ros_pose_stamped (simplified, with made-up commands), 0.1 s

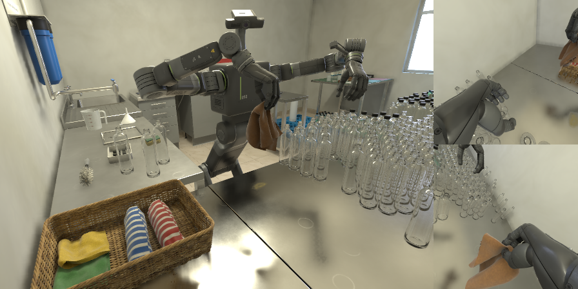R 416 -244 429, 9 2 -100, 83 55 9, 0, tips 14 48 121, 23 54 126, 4 54 125, -13 49 122, -27 51 109. L 467 134 417, -17 -32 -93, -88 48 -1, 44, tips 15 -17 124, 21 -77 125, 4 -77 125, -12 -77 122, -28 -79 110. Base. Camera 944 -806 604, -77 52 -38, 57 82 -4
right_pose: {position: {x: 0.4165, y: -0.2443, z: 0.4289}, orientation: {x: 0.475, y: 0.879, z: 0.030, w: 0.034}}
right_gripper: {position: 0.0000}
right_thumb: {thumb_x: 0.0142, thumb_y: 0.0481, thumb_z: 0.1211}
right_index: {index_x: 0.0231, index_y: 0.0545, index_z: 0.1257}
right_middle: {middle_x: 0.0035, middle_y: 0.0540, middle_z: 0.1250}
right_ring: {ring_x: -0.0129, ring_y: 0.0490, ring_z: 0.1220}
right_little: {little_x: -0.0270, little_y: 0.0510, little_z: 0.1093}
left_pose: {position: {x: 0.4673, y: 0.1337, z: 0.4166}, orientation: {x: 0.499, y: -0.847, z: 0.097, w: 0.157}}
left_gripper: {position: 0.0444}
left_thumb: {thumb_x: 0.0146, thumb_y: -0.0173, thumb_z: 0.1244}
left_index: {index_x: 0.0213, index_y: -0.0767, index_z: 0.1253}
left_middle: {middle_x: 0.0039, middle_y: -0.0767, middle_z: 0.1253}
left_ring: {ring_x: -0.0125, ring_y: -0.0770, ring_z: 0.1218}
left_little: {little_x: -0.0277, little_y: -0.0791, little_z: 0.1097}
base: {forward: 0.0000, left: 0.0000, turn_left: 0.000}

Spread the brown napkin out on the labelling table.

right_pose: {position: {x: 0.4112, y: -0.2274, z: 0.4373}, orientation: {x: 0.410, y: 0.911, z: 0.037, w: 0.038}}
right_thumb: {thumb_x: 0.0186, thumb_y: 0.0684, thumb_z: 0.1104}
right_index: {index_x: 0.0201, index_y: 0.0382, index_z: 0.1179}
right_middle: {middle_x: 0.0045, middle_y: 0.0462, middle_z: 0.1214}
right_ring: {ring_x: -0.0129, ring_y: 0.0494, ring_z: 0.1221}
right_little: {little_x: -0.0271, little_y: 0.0509, little_z: 0.1093}
left_pose: {position: {x: 0.4707, y: 0.1217, z: 0.4216}, orientation: {x: 0.472, y: -0.853, z: 0.114, w: 0.193}}
left_gripper: {position: 0.0476}
left_thumb: {thumb_x: 0.0147, thumb_y: -0.0164, thumb_z: 0.1244}
left_index: {index_x: 0.0213, index_y: -0.0778, index_z: 0.1253}
left_middle: {middle_x: 0.0039, middle_y: -0.0778, middle_z: 0.1253}
left_ring: {ring_x: -0.0124, ring_y: -0.0782, ring_z: 0.1218}
left_little: {little_x: -0.0277, little_y: -0.0802, little_z: 0.1097}
base: {forward: 0.0001, left: 0.0000, turn_left: 0.000}
